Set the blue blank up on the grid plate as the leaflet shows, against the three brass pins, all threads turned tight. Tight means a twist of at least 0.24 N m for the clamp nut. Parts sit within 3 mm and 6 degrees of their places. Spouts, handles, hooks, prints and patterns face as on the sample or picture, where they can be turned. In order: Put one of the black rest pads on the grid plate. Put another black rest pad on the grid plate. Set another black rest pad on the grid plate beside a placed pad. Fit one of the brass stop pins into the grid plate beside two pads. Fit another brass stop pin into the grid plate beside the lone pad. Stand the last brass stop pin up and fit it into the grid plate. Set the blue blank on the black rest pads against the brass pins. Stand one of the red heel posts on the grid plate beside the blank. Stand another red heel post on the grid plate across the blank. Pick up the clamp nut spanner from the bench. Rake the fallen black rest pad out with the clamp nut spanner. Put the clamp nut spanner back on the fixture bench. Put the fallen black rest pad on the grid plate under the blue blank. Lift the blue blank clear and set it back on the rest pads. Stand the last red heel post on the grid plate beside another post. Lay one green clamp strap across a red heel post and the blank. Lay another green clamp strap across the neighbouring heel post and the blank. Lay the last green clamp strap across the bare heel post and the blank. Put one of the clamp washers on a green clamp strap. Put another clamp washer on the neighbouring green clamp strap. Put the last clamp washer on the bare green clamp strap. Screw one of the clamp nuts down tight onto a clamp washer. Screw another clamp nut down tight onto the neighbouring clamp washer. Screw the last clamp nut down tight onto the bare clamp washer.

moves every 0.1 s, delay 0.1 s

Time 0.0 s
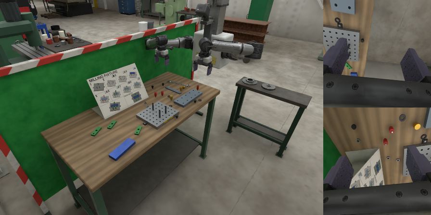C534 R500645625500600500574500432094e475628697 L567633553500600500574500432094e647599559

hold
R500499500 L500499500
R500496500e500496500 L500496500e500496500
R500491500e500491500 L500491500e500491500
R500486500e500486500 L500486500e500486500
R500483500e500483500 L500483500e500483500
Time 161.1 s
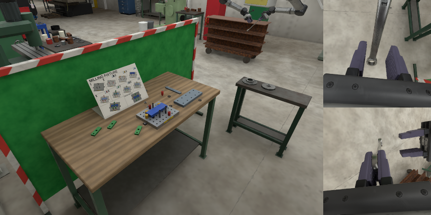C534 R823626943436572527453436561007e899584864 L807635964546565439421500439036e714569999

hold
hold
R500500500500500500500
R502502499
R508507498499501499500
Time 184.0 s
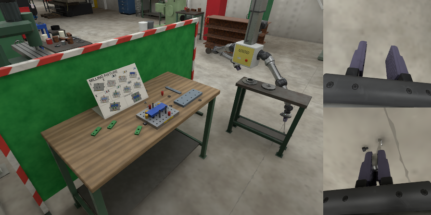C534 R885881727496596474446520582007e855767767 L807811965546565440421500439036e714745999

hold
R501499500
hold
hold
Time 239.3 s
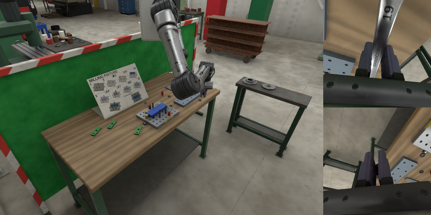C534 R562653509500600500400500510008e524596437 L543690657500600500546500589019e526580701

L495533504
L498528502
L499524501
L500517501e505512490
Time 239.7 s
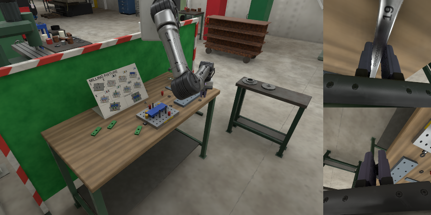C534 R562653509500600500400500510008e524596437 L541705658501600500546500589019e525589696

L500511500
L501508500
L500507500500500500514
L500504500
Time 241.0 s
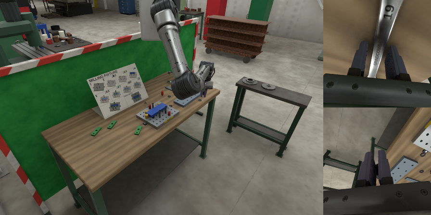C534 R563652511500600500400500510008e526597439 L541708658501600500546500589033e526590695

R512499524 L501462498
R514498527500499500500 L503459491499499501500
R514498527500499500500 L506461483496498502500
R514498527500498500500 L508468475490497504500
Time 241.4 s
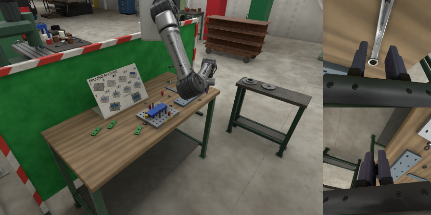C534 R569652522500600500400500508008e533603448 L542691654500600497545502589033e526579701

R513498526 L509476470485496505500
R510498520 L510482465483496506500
R507498513 L511484460483495506500
R503499506 L513485457482495506500
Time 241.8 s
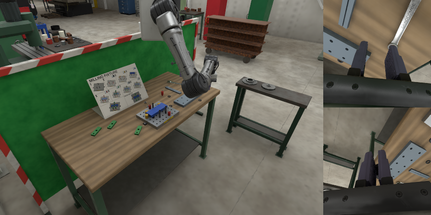C534 R573651531500600500400500507008e539606457 L547682640493596474538527589033e530577702

R501500502 L512486458482495506500e517504493
L512486459483495506500
L513485458483495506500
L513485458482495506500
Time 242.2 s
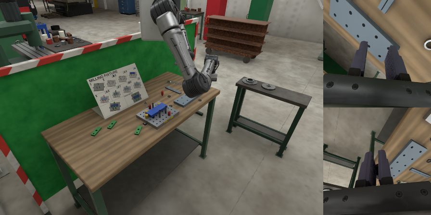C534 R573651531500600500400500507008e539606457 L552676621487585450528552581033e536579699

L513485458482495507500
L513484459483495507500
L513484459483495506500
L513484459483495506500
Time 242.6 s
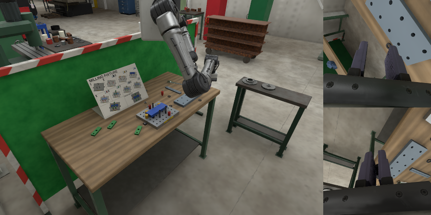C534 R573651531500600500400500507008e539606457 L558669603484568428516573566033e540585694

L513484459482495506500
L514483459482495506500
L514484460483495506500
L514483460483495506500
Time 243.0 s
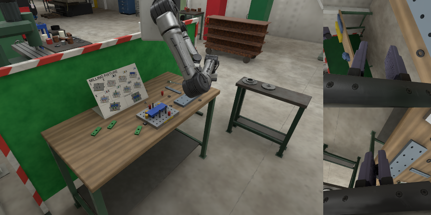C534 R573651531500600500400500507008e539606457 L564662586485546412505589546033e538596686

L513483460483495506500e496526475
L513484460483495506500e497526473
L514484460483495506500e495526470
L514484461483495506500e493526467
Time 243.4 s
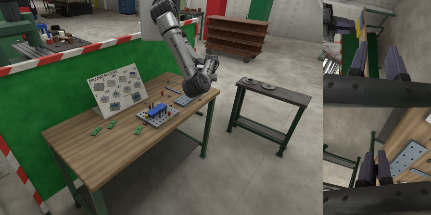C534 R573651531500600500400500507008e539607457 L570655568489521403494597521033e536607674

L512485462483495506500e493525465
L509489465487496504500
L505493469492498502500
L503496472497499501500
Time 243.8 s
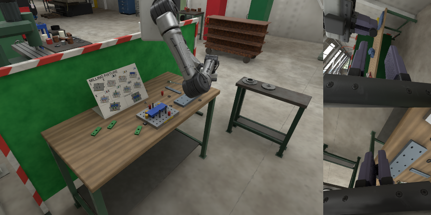C534 R573651531500600500400500507008e539607457 L574650553493501400487599502033e535616660

L501497474
L500499478
L499500484500500500500
L499500492
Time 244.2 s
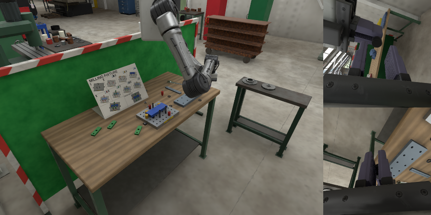C534 R573651531500600500400500507008e539607457 L574649543493500400486599501033e536618653

hold
hold
L500500500
hold
B501501497
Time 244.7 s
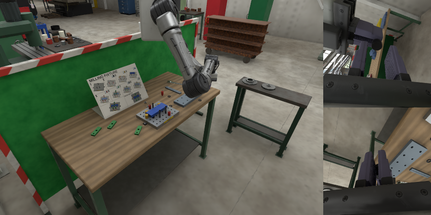C534 R573651531500600500400500507008e539607457 L574649543493500400486599501033e536619653

B502502491
B502502484
B503503478
B504505471
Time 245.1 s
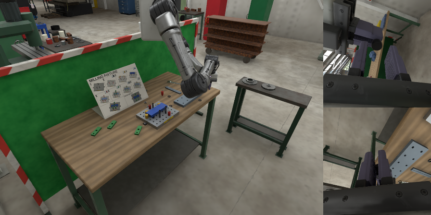C534 R573651529500600500401500511008e536607456 L574649540489500401486599502033e541619652

B504507465
B505508459
B506509454
B507511448
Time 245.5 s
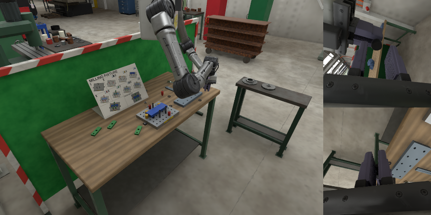C534 R571651523500600500403500523008e525607455 L573649534477500403487599503033e554619649

B507512443
B507514438
B507516434
B507518430
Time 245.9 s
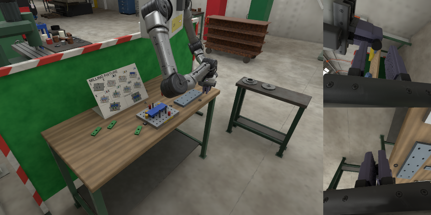C534 R566651515500600500409500541008e509607457 L571649526460500408487599506033e573619642

B507520427
B506522424
B505523421
B504524418
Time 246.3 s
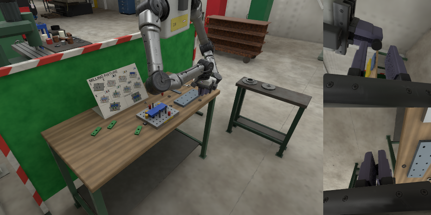C534 R558651510500600500420500560008e489607466 L565649519440500420489599508033e593619632

B502525417
B501526416
B500527415
B497527414
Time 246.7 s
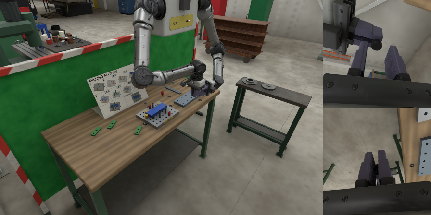C534 R547651508500600500438500579008e469607483 L556649515422500438491599511033e612619617

B495526415
B494525416
B493525418
B492523420
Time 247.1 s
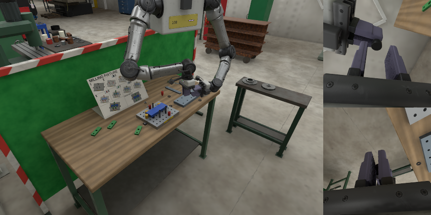C534 R533651512500600500460500592008e452606508 L544649516409500460494599513033e624619601

B490521422
B490520424
B490518428
B489516432
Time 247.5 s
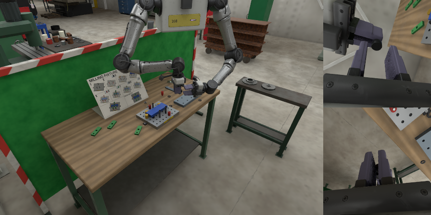C534 R521651519500600500482500598008e440607534 L532649521402500482498599513033e629619585

B489514436
B490512440
B491510445
B491509450
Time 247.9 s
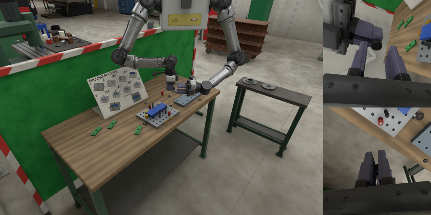C534 R510651528500600500500500600008e434607557 L522649528400500500500599514033e629619573

B492507456
B493506462
B494505468
B495503474
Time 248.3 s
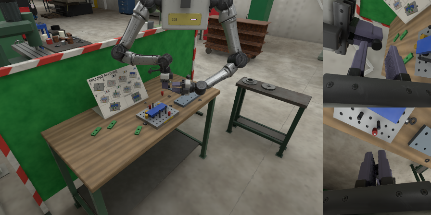C534 R503651535500600500512500599008e431607573 L515649534401500512502599514033e627619566

B497502480
B498502487
B499501494
hold
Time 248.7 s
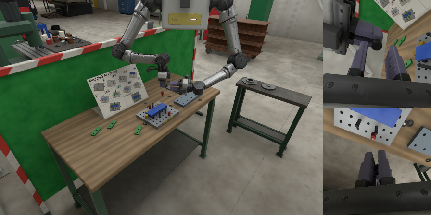C534 R501651538500600500517500599008e430607579 L513649536401500516502599514033e626619563

hold
hold
hold
L497500500
L494500501
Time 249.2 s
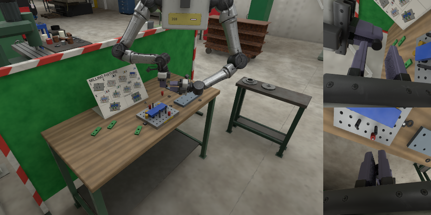C534 R501651538500600500517500599008e430607579 L512649536401500516502599514033e625619563

L490499502
L488499502
L489500502
L492500502
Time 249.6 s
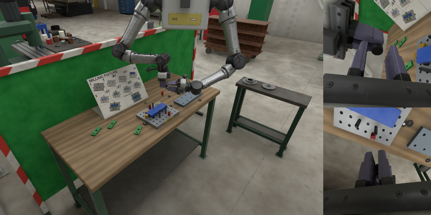C534 R501651538500600500517500599008e431607579 L508649536401500516502599514033e622620562

hold
hold
L500500500500500500467
hold
hold
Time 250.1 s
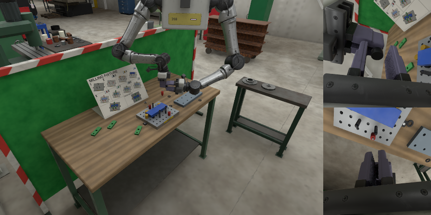C534 R501651538500600500517500599008e431607579 L507649537401500516502599514033e621620562

hold
hold
hold
hold
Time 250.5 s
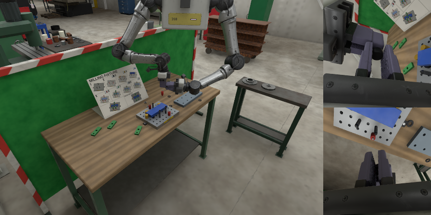C534 R501651538500600500517500599008e430607579 L507649537401500516502599514018e621620562

hold
R500500500500500500516
hold
hold
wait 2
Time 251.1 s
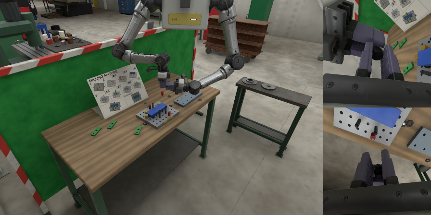C534 R501651538500600500517500599024e430607579 L507649537401500516502599514018e621620562

hold
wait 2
L506500499
L513500498
L523502498
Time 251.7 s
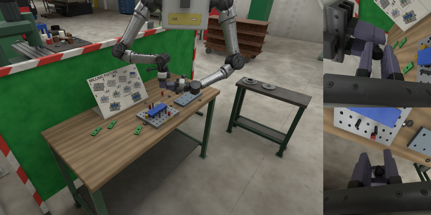C534 R501651538500600500517500599024e430607579 L509649536401500516502599514018e623619563

L527503499499501500500
L523505503494506499500
R500501500500499500538 L516506507488512498500e510491486
R498505501500494500500 L510507510484516497500e505490479
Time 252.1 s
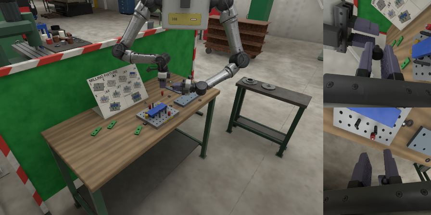C534 R501651538500600500516500599024e430607579 L519651538403503524505600504018e630617562

R497509502500489500500 L509508512482517497500e502490478
R496512503500485500500 L507509514481518497500
R496514504500482500500 L507510514481518496500
R496515504500482500500 L506511514481518496500
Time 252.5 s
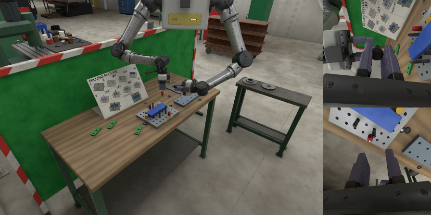C534 R500656539500600500495500600039e428605579 L522655543413518546507597475018e630613553

R496515504500482500500 L507511514481518497500
R496515504500481500500 L507511514482518497500
R496515504500481500500 L507511514482518496500
R496514504500482500500 L506511514481518496500
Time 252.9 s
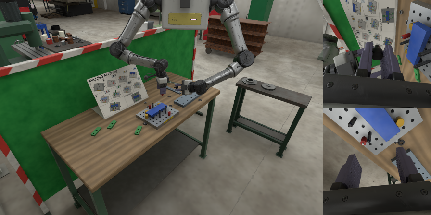C534 R498663541500600500467500594062e427603578 L525660550429537560501585448018e629609546

R496514504500482500500 L507511513481518496500
R497515504500482500500 L507511512481518497500e493490482
R497515503500482500500 L507511512481518497500
R497515503500481500500 L507510512481518496500
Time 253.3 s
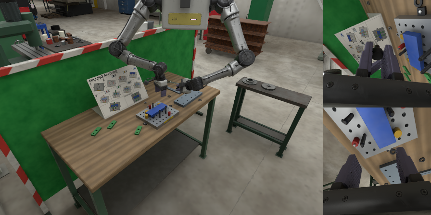C534 R497669542500600500443500582062e426602577 L528665555448558563488567427018e626605539

R497514503500482500500 L507510512482518496500
R497516503500487500500 L507511511482518496500
R498520502500491500500 L507511511481518496500
R499527502 L507510511481518497500
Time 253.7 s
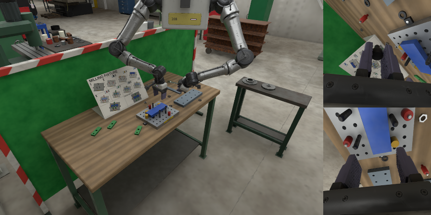C534 R495677543500600500427500568062e426602577 L531670560468578555469546417018e622603534

R500531501 L508510510481518497500
R500529501 L507510509481518496500
R500524500 L506510510482518496500
R499519500 L506510509482518497500
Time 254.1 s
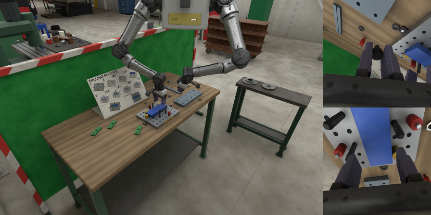C534 R495689544500600500426500568062e431606578 L534674564486592537448525418018e616603532

R500514500 L506510509481518497500
R500508500 L506509509481518496500
L505508509481517496500
L505507507484515497500
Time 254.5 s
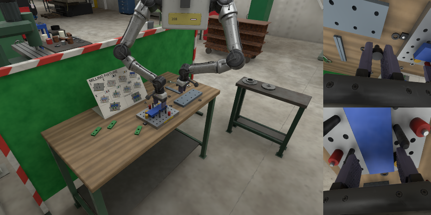C534 R495693544500600500426500568062e432607578 L537678568497599511428506430018e609605532

L504506506488512498500
L502503503493507499500
hold
hold
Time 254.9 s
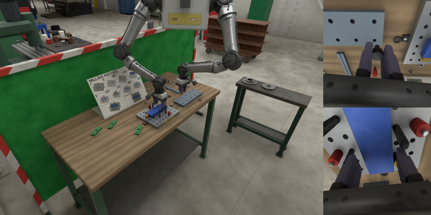C534 R495693544500600500426500568062e432607578 L538680570500600500421500439018e606606533

hold
R500503500
R499507500500499499500
R500512500
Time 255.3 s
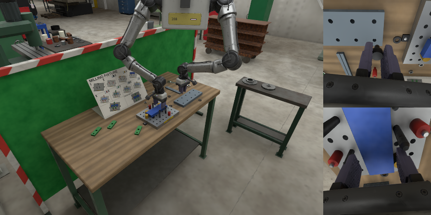C534 R495695544500600500426500567062e433608578 L538680570500600500421500439018e606606533

R500514500
R500512500
R500508500
R500504500
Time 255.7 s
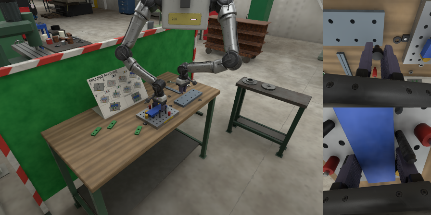C534 R495700544500600500426500567062e435609578 L538680570500600500421500439018e606606533

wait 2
R500500500500500500460
R500500500501500500460
R500500500501500500460
hold
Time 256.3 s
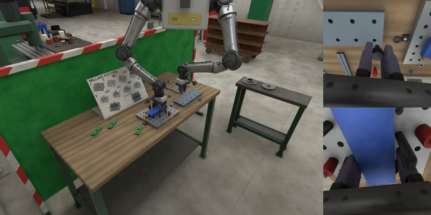C534 R495700544500600501426500567062e435609578 L538680570500600500421500439018e606606533

R500500500500500500460
R500500500499500500490
R500500500499500500490
R500500500500500500490
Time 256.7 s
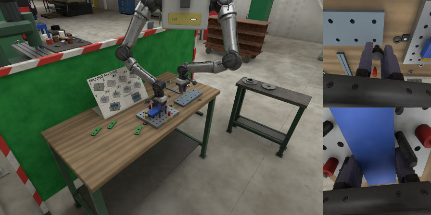C534 R495700544501600500426500567056e435609578 L538680570500600500421500439018e606606533

hold
hold
hold
hold
R500495500
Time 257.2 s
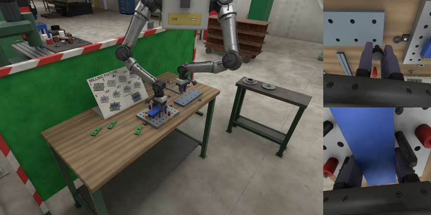C534 R495700544501600501426500567056e435609578 L538680570500600500421500439018e606606533

R500489500
R499482499 L500500500
R499476499 L500500500
R500467499
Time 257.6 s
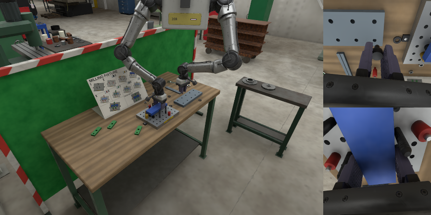C534 R495693544501600501426500567056e432607578 L538680570500600500421500439018e606606533

R499463499 L499500500
R496468495 L496499497
R492476491 L492498494
R482484482 L483504487
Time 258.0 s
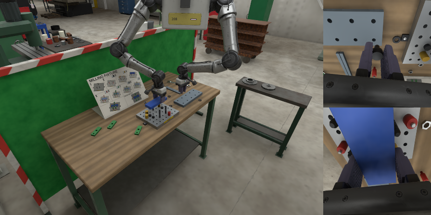C534 R493680542501600501426500567056e426602577 L536679569500600500421500439018e604606532

R472490473 L474512480
R466495467 L465517475
R465498465 L462520472
R464500464 L461522471
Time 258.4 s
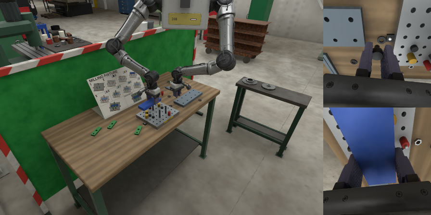C534 R480678529501600501426500567056e421596573 L523686559500600500421500439018e593606533

R463500465 L461521471e461500505
R467499468 L464519473e462499506
R472499472 L469517477
R481499480 L482516486
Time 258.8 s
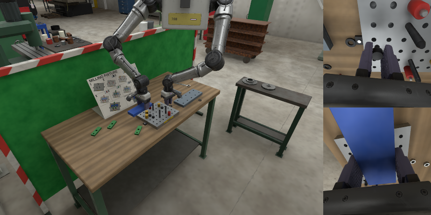C534 R466679515501600501426500567056e420592570 L507695547500600500421500439018e576606536

R488499488499500501500 L492513494
R495499495 L499507498
L500502500
hold
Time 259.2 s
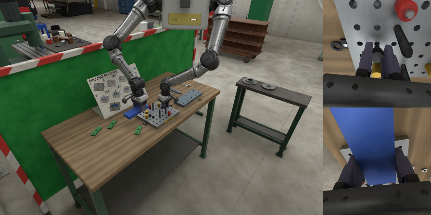C534 R463679512501600500426500567056e420592569 L505699546500600500421500439018e573607538

hold
hold
L500501499
L501503499
L500504500
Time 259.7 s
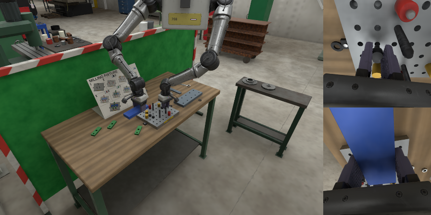C534 R463679512501600500426500567056e420592569 L506699546500600500421500439018e573608539

L500505500
L500505499
L500505499
L500505500
